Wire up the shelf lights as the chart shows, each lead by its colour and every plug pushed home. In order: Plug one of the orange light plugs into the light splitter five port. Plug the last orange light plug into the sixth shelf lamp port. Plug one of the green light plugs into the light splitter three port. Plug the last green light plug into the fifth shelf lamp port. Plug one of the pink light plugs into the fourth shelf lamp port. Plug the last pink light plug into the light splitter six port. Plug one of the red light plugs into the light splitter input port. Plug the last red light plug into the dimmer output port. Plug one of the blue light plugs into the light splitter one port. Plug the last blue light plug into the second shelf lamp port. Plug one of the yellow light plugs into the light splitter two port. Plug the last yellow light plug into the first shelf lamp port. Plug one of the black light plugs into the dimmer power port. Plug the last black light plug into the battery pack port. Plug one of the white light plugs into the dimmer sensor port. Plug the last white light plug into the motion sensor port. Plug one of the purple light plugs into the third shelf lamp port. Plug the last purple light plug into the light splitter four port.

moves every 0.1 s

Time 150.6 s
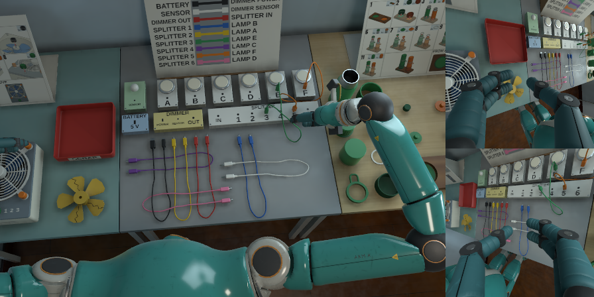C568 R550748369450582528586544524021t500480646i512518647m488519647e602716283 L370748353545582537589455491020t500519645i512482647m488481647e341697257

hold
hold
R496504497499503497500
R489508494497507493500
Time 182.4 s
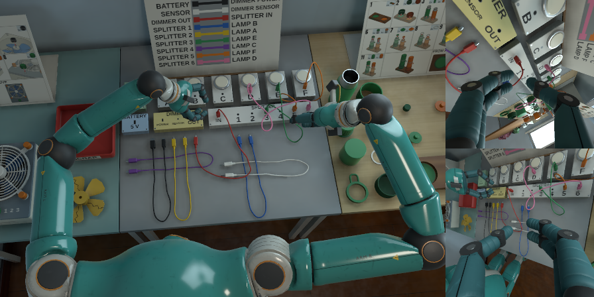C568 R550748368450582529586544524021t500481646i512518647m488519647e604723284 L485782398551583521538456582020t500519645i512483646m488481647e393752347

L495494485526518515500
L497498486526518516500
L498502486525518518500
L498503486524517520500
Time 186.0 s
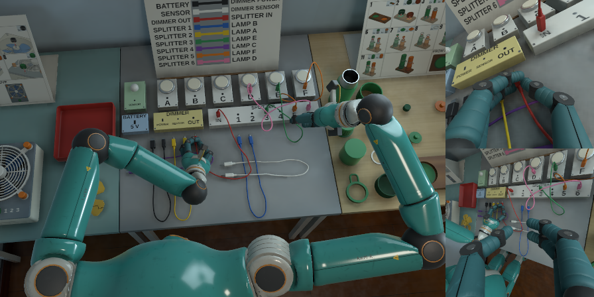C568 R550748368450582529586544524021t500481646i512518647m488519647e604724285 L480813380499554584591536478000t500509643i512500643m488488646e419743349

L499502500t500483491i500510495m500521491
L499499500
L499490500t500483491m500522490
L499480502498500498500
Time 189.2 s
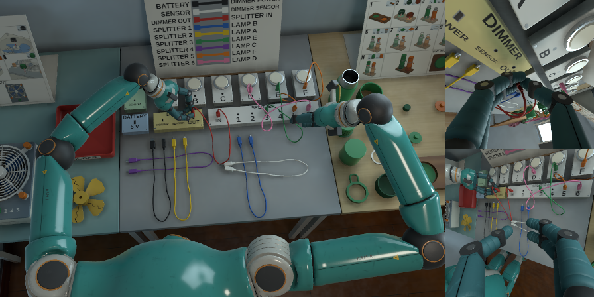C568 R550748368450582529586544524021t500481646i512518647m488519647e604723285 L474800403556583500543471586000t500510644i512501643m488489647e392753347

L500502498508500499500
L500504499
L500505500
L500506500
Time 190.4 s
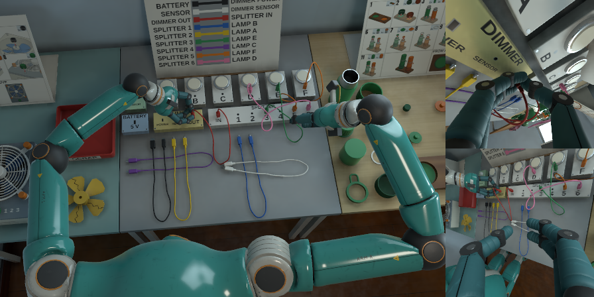C568 R550748368450582529586544524021t500481646i512518647m488519647e604723285 L474804403557582506542464583000t500509644i512503642m488490646e389756345

L500513500
L499511500
L499505501t500479489m500521491
L499499501
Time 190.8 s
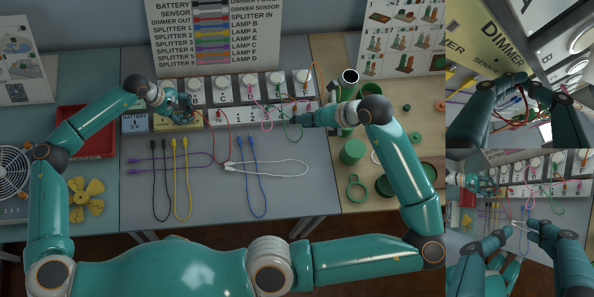C568 R550748368450582529586544524021t500481646i512518647m488519647e604723285 L474804403558581506542464583000t500509644i512504642m488490646e389756345

L499498501
L499499500
Lm500523489
Lt500482490i500507496m500521490
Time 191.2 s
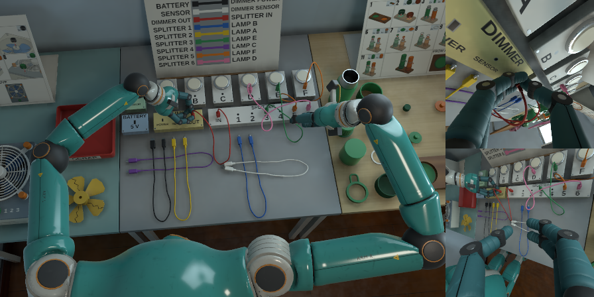C568 R550748368450582529586544524021t500481646i512518647m488519647e604723285 L474804403557582506542465583000t500509644i512504642m488489647e389755345

R502500500 Lt500489494i500503498m500514494
R510500501 Lt500496498i500501499m500505498
R520501502 L500501500t500501500i500499500m500499500
R533501503 L500500500t500502500i500498500m500498500
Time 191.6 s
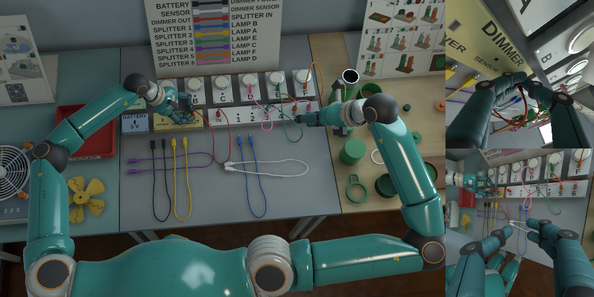C568 R554748369450582529586544524021t500481646i512518647m488519647e604724284 L474804403557582506542465583000t500510644i512502642m488488647e389755345

R544501504 L499498500t500503500i500497500m500497500
R553501505499500500500 L497490500t500504500i500496500m500496500
R556501505 L495480499t500506500i500485502m500494499
R552500505e499499504 L495467496501501500500t500506501i500484503m500496499
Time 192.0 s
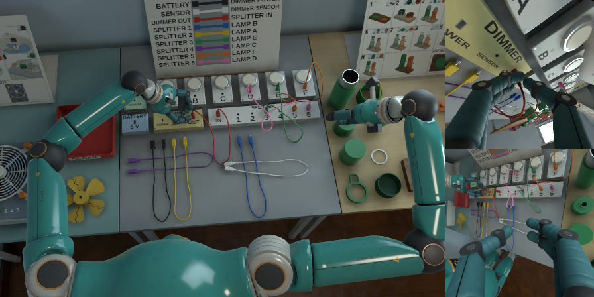C568 R576748371450581529586545524021t500481646i512518647m488519647e604724283 L472799403557582506542465584008t500515644i512497643m488483647e387753345

R545500504500501500500e499499508 L499457493504502502500i500486503
R533500503 L512459489513506506500i500492502
R522501502 L526469485521510510500
R511501501 L535481483524512513500i500498501
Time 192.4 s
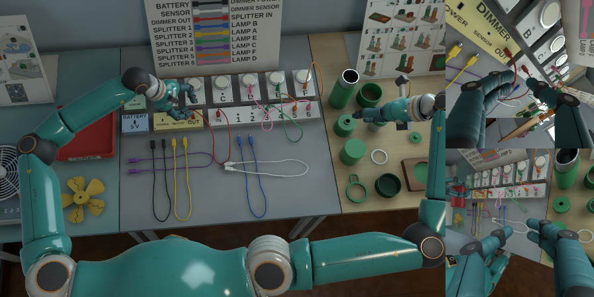C568 R592748372449581529586545523021t500481646i512518647m488519647e604723286 L477783398550585517552454572019t500519645i512483646m488481646e386742346

L537491484525513515500t500501501m500501500
L537497485524513517500
L537500485523513518500t500501500i500499500
L537503486522513520500e547478502
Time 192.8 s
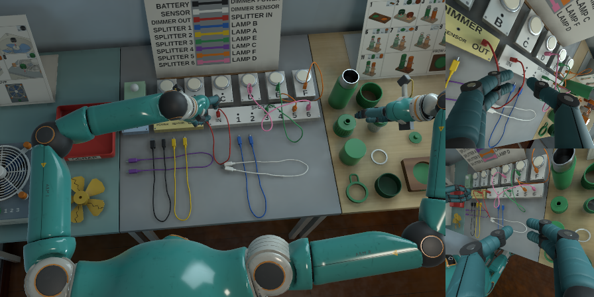C568 R592748372450581529586545523021t500481646i512518647m488519647e604723286 L491781393537585538573449545021t500520646i512482646m488482646e400733349

L537505486522513521500
L536507487521512523500
L534510487519511525500
L534512487517511526500
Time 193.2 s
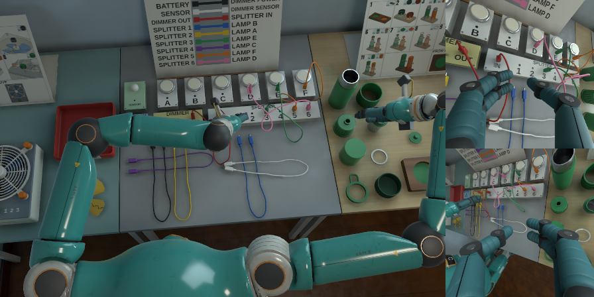C568 R592748372450582529586545523021t500481646i512518647m488519647e604723286 L508784387515577561595472512021t500520645i512481646m488482646e425726347

L532514488516510527500
L530517489515509529500
L527521490514508529500
L521528492511507527500
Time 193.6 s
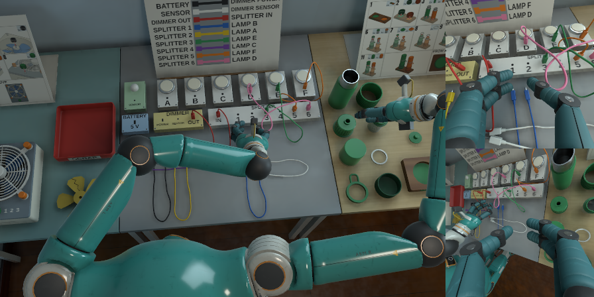C568 R592748372450582529586545523021t500481646i512518647m488519647e604723286 L521792382494563577599514496021t500520645i512481646m488482646e454729335

L514533494508505523500
L507531496505503514500
L502525498
L500517500
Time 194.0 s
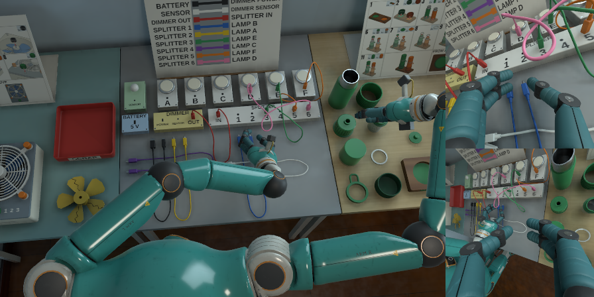C568 R592748372450582529586545523021t500481646i512518647m488519647e604723286 L524804381485554583593537493021t500520645i512481646m488482646e466741326

L500511500
hold
L500502500
hold
hold
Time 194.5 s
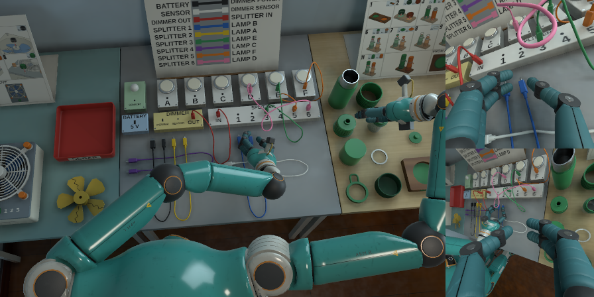C568 R592748372450581529586545523021t500481646i512518647m488519647e604723286 L524807381485555582593536493021t500520645i512481646m488482646e466743325

L500505500500507500500
L500509499500513500500
L500510499500510500500
L500510499
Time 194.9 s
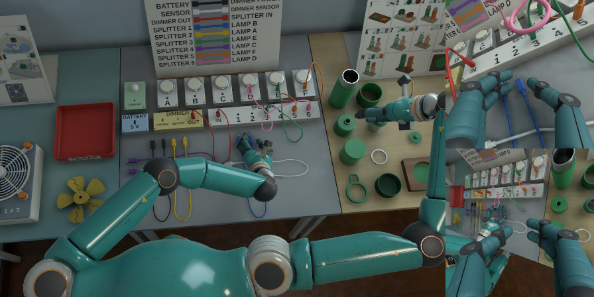C568 R592748372450581529586545523021t500481646i512518647m488519647e604723286 L525810380495554584591536482021t500520645i512481646m488482646e462741329

L500508499
L501505500
L500503500
L500501500
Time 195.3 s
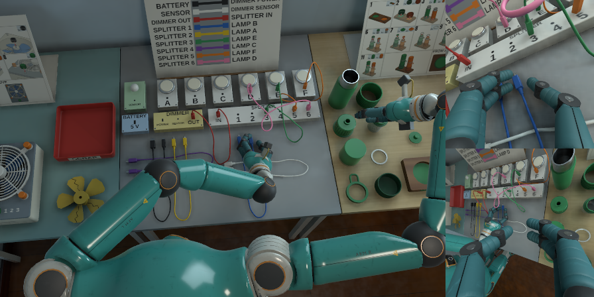C568 R592748372450581529586545523021t500481646i512518647m488519647e604723286 L525812380496554584591536481021t500520645i512481646m488482646e463743329

hold
hold
L499503500t500496500i500504500m500505500
L498505499
L498505499499500500500i500504500m500505500
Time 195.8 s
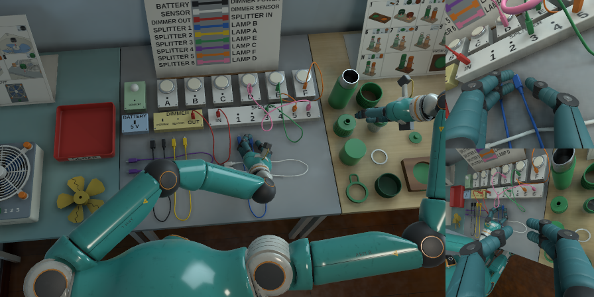C568 R592748372450581529586545523021t500481646i512518647m488519647e604723286 L525813380496554584592536481014t500516645i512484646m488485647e463743329

Lt500497501i500504500m500505500
Lt500498501i500504500m500505500
Lt500497501i500504500m500505500
Lt500502501i500504501m500500499
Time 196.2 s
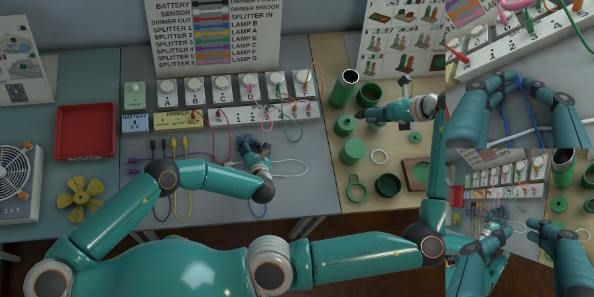C568 R592748372450581529586545523021t500481646i512518647m488519647e604723286 L525813380496555584592535481007t500512645i512488646m488488647e462743329

Li500504500m500500499
Li500505500
Lt500500501i500501499
Lt500491497i500507497m500508497
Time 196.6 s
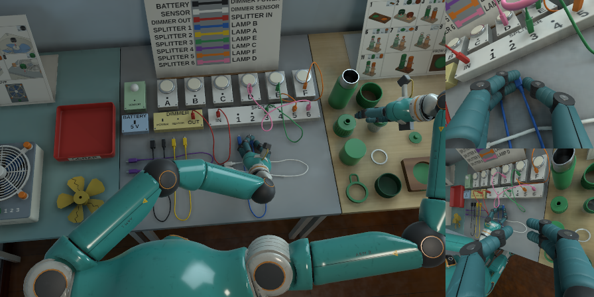C568 R592748372450581529586545523021t500481646i512518647m488519647e604723286 L525813380496555584592535481006t500513645i512493647m488487647e462743329

Lt500482492i500513494m500515494
Lt500478487i500517491m500521490
Lt500481488i500512493
L499500501t500481490i500510495m500523490
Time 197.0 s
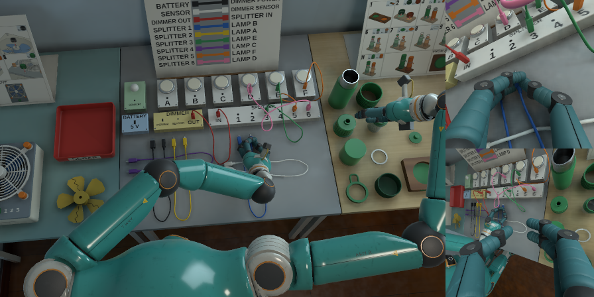C568 R592748372450581529586545523021t500481646i512518647m488519647e604723286 L525813380496555584591536481000t500507643i512501642m488487646e462744329

L499497500t500482491
L500489500
L502478499t500488494i500505497m500520491
L505465497501503500500t500493497i500501500m500515494
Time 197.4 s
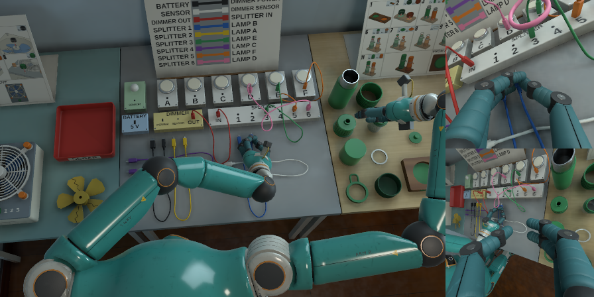C568 R592748372450581529586545523021t500481646i512518647m488519647e604723286 L525809380496555583591536481000t500507643i512502643m488487647e462740329

L508456494501507499500t500495498i500499500m500514494
L511449491502511499500
L513446488503515499500
L515446487503516499500m500513495
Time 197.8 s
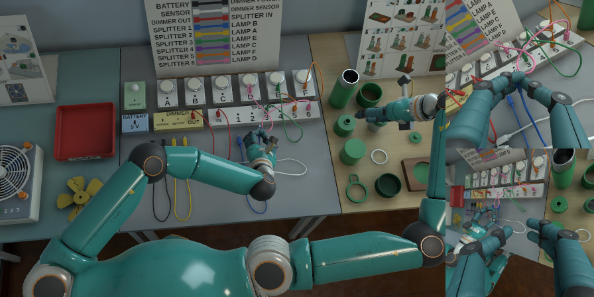C568 R592748372450581529586545523021t500481646i512518647m488519647e604723286 L530787376510552585588535468000t500509644i512500643m488487647e457723332

L516447487504517499500t500491496i500503499m500515494
L516448486505517499500t500492496i500502499m500514494
L516448486505517499500t500494498i500501500m500513495
L517448486505517499500
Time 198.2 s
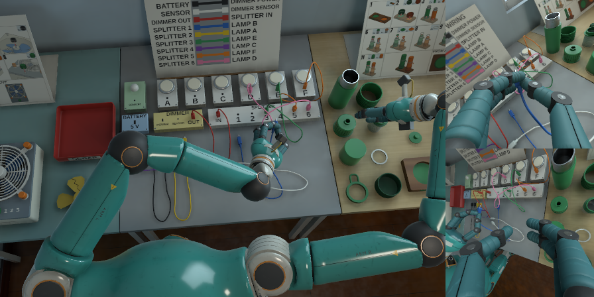C568 R592748372450581529586545523021t500481646i512518647m488519647e604723286 L537764369533546583577537449000t500509644i512500643m488488647e450708331

L518448486506517499500
L518448486507517499500t500492497i500502500m500514495e486473493
L517448486507516498500e486474492
L517448485507516498500e486479494
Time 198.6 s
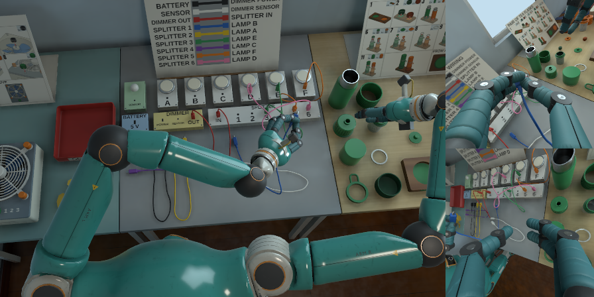C568 R592748372450581529586545523021t500481646i512518647m488519647e604723286 L544743364551538577565541436000t500509645i512500644m488488647e443696329

L518450485508516498500e486492502
L519449486508516498500e489495502
L518450487508515498500t500490495i500503498m500515493e493493499
L517452487507512497500t500491496i500502499m500514494e495497500
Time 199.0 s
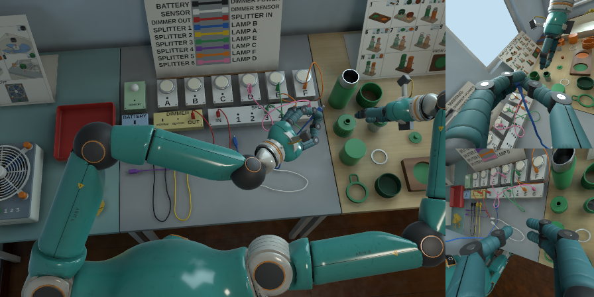C568 R592748372450582529586545523021t500481646i512518647m488519647e604723286 L554718356571527565548549427000t500509645i512501644m488488648e438692328

L515459488506509497500e499498499
L511470492504506499500t500491496i500502499m500515493e502496496
L508478493t500492497i500501499m500514494e504498497
L504490496
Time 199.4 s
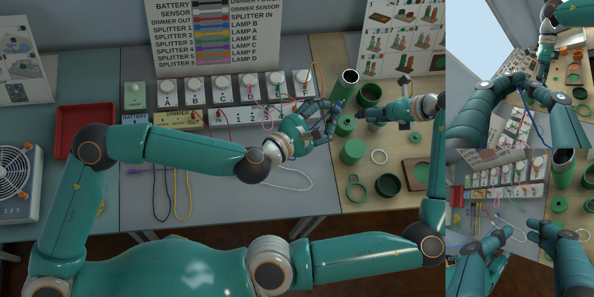C568 R592748372450582529586545523021t500481646i512518647m488519647e604723286 L559704352577522559542553426000t500509645i512501644m488488647e439691327

L501498499500500499500
hold
L499500501
hold
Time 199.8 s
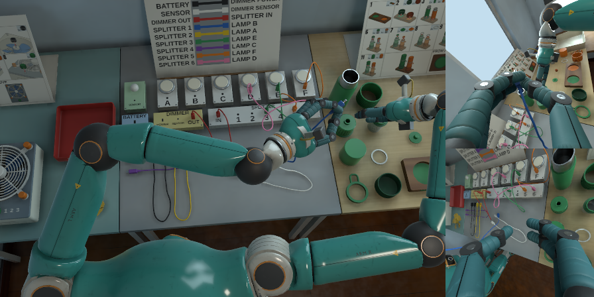C568 R592748372450582529586545523021t500481646i512518647m488519647e604722286 L559703351578521559542552426000t500509645i512500644m488488647e439691327

L500500500
hold
hold
hold
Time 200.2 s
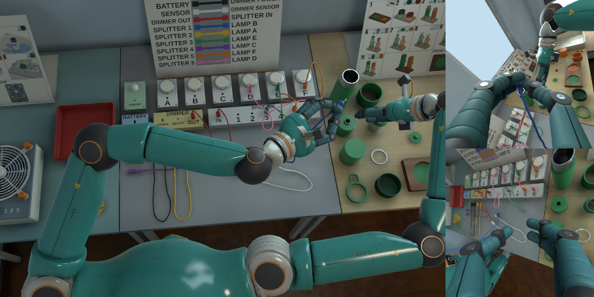C568 R592748372450581529586545523021t500481646i512518647m488519647e604722286 L559703351578521559542552426000t500509645i512500644m488488647e439691327

hold
L489498508500498500500
L478495517500495500500
L471490523500492501500
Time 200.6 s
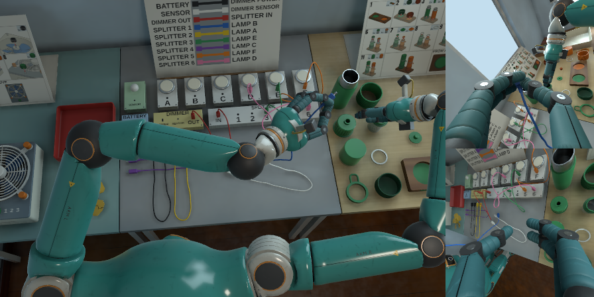C568 R592748372450581529586545523021t500481646i512518647m488519647e604722286 L553701356575521563546552428000t500509645i512500644m488488647e436690328

L469487525500489501500
L467483526500488500500
L465480527500488500500e482499505
L463476530500491501500e478501507
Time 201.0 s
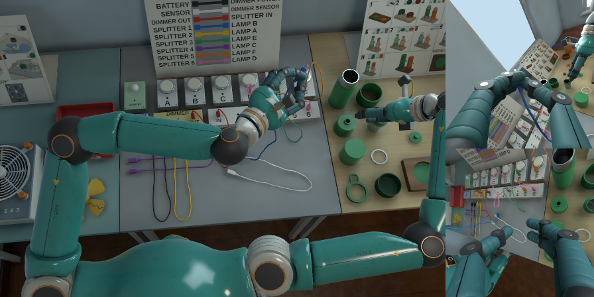C568 R592748372450581529586545523021t500481646i512518647m488519647e604722286 L538693368563522575557553437000t500509645i512500644m488488647e428688329

L464473530499494501500
L477462518500496500500
L493454505
L501455499
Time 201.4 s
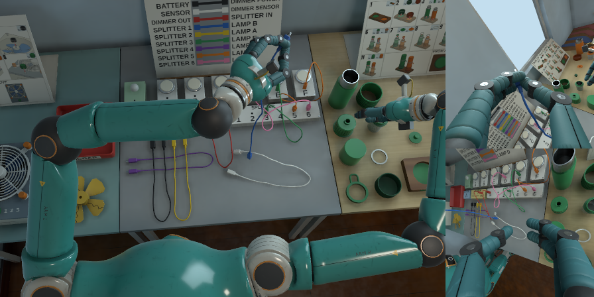C568 R592748372450581529586545523021t500481646i512518647m488519647e604722286 L530676375559522578560553440000t500509645i512500644m488488647e422684328

L500463498e510496494
L492479494e499500500
L484494489e486499502
L481499485e480496501
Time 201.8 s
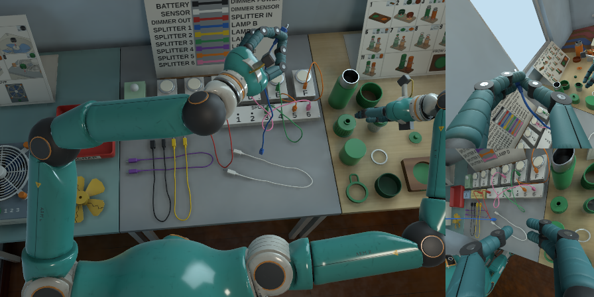C568 R592748372450581529586545523021t500481646i512518647m488519647e604723286 L525668371559522578560553440000t500509645i512500644m488488647e422682326

L481500484
L481500484t500491496i500503499m500516493
L481500484t500492496i500502499m500515493
L481500484
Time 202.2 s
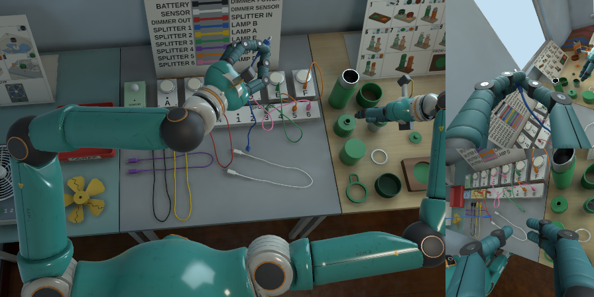C568 R592748372450581529586545523021t500481646i512518647m488519647e604722286 L517668364559522578560553440000t500509645i512501644m488488647e413681326

L481499484t500492497
L482500484
L482502484e485503502
L481509485e486509507
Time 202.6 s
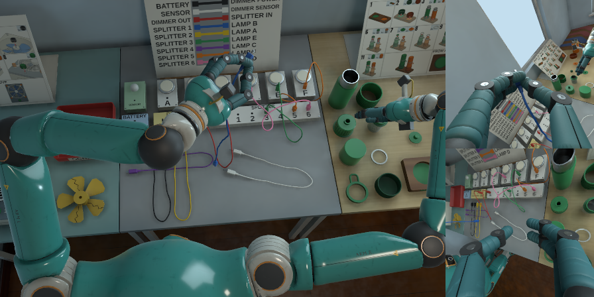C568 R592748372450581529586545523021t500481646i512518647m488519647e604722286 L510669357559521578560553440000t500510645i512501643m488489647e405680326

L481519486t500490496i500502499m500515493e483510507
L482531485t500488494i500504498m500517492
L484538485t500485493i500506497m500519491
L495534492t500483492i500508496m500521490
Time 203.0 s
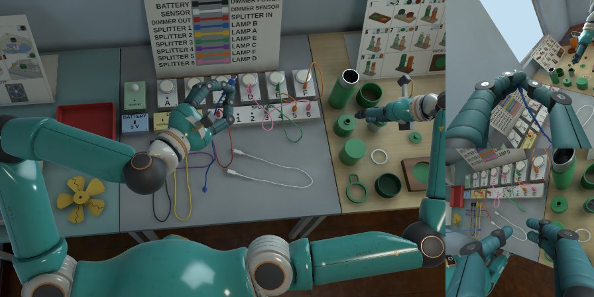C568 R592748372450581529586545523021t500481646i512518647m488519647e604723286 L501683351559521578560553440000t500509645i512502643m488489647e397685329

L509528501t500482490i500509495m500523488
L520534508t500483491i500507496m500522489
L524544513499500500500t500489495i500502499m500518492
L524551517495500497500t500493497i500499500m500515493
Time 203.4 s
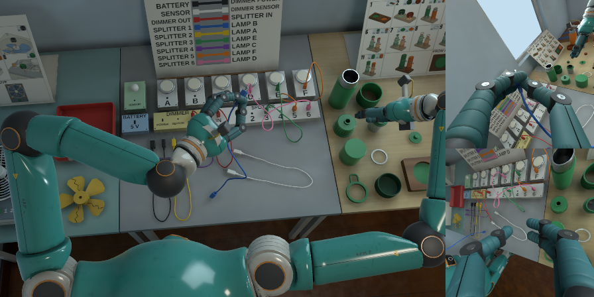C568 R592748372450581529586545523021t500481646i512518647m488519647e604723286 L508696354559522578560552440000t500509645i512502643m488488647e403691334

L521554520490499492500e516526517
L515550521484497487500
L511544520478495484500t500491496i500502499
L507540520474494482500t500492497i500501500
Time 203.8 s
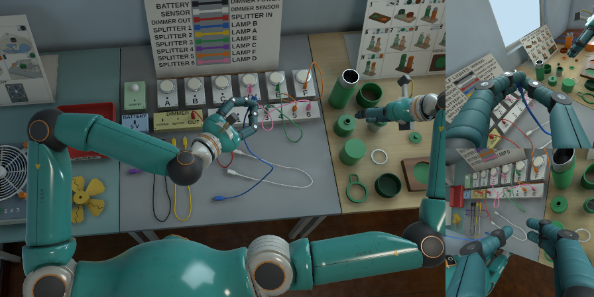C568 R592748372450582529586545523021t500481646i512518647m488519647e604723286 L516720364560531573571520433000t500509645i512501643m488489647e409705342

L505536519473493481500
L503533519473492481500
L502531518472491481500
L501529517472490482500
